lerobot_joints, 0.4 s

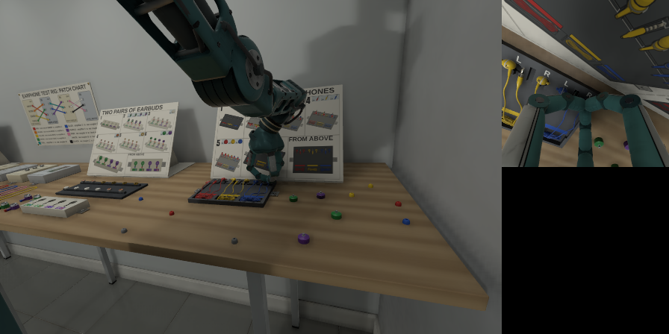R joints -47 42 46 40 -95 80, 372 415 16, 0 1 -100, 85 -53 0, 0, tips 0 -8 136, 6 4 136, -6 4 137. Torso joints 685. Base. Camera 195 -172 255, 20 93 -30, 97 -24 -10
{"j1.pos": -46.9, "j2.pos": 42.2, "j3.pos": 45.8, "j4.pos": 39.6, "j5.pos": -95.4, "j6.pos": 80.0, "grip.pos": 0, "thumb_x.pos": 0.0, "thumb_y.pos": -8.0, "thumb_z.pos": 136.5, "index_x.pos": 6.4, "index_y.pos": 3.7, "index_z.pos": 136.0, "middle_x.pos": -6.5, "middle_y.pos": 3.7, "middle_z.pos": 136.8, "t1.pos": 685.1, "forward.pos": 0.0, "left.pos": 0.0, "turn_left.pos": 0.0}

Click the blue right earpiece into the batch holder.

{"j1.pos": -47.0, "j2.pos": 41.6, "j3.pos": 48.1, "j4.pos": 39.7, "j5.pos": -96.7, "j6.pos": 81.3, "grip.pos": 0, "thumb_x.pos": 0.0, "thumb_y.pos": 3.3, "thumb_z.pos": 128.4, "index_x.pos": -6.6, "index_y.pos": -4.3, "index_z.pos": 125.0, "middle_x.pos": 7.8, "middle_y.pos": -4.4, "middle_z.pos": 124.5, "t1.pos": 685.4, "forward.pos": 0.0, "left.pos": 0.0, "turn_left.pos": 0.0}
